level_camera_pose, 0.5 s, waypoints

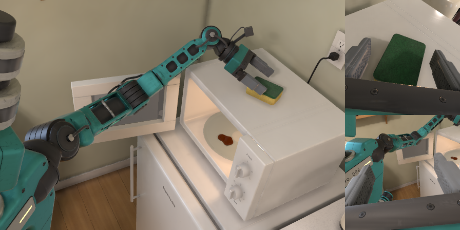R -33 486 186, -18 7 98, 98 -5 18, 94. L 324 623 888, 83 42 -37, -40 -1 -92, 94. Camera 1794, 5 66 75, 100 -7 0
R492621297482507598598495518094 L581656472583542463460499408094

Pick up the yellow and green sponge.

L584661470583542463460499408094
